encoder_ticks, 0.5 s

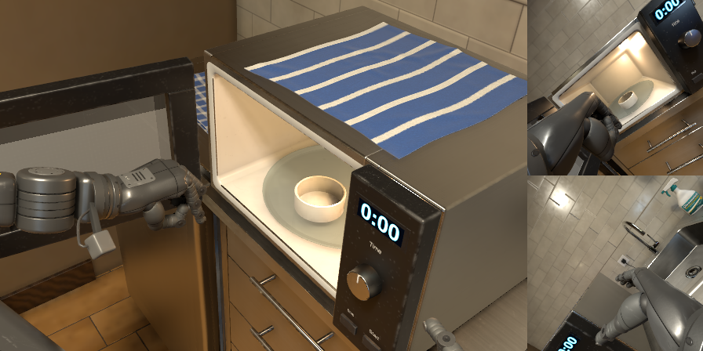R joints 56 25 -46 131 -7 -67 141, 511 -9 1142, 55 83 10, 83 -56 7, 96, tips 15 -12 123, 21 106 124, 4 106 125, -13 107 122, -28 104 102. L joints 53 119 -50 135 37 -18 72, 417 405 1037, 54 -3 -84, -84 4 -54, 0, tips 21 -44 80, 18 -47 124, 6 -44 74, -10 -40 66, -22 -39 60. Torso joints 225. Camera 113 -165 1589, 48 64 -60, 81 -59 1
2680,2334,1522,3536,1968,1288,3649,96,15,-12,123,21,106,124,4,106,125,-13,107,122,-28,104,102,2648,3405,1475,3582,2474,1840,2869,0,21,-44,80,18,-47,124,6,-44,74,-10,-40,66,-22,-39,60,225

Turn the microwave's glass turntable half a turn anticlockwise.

done
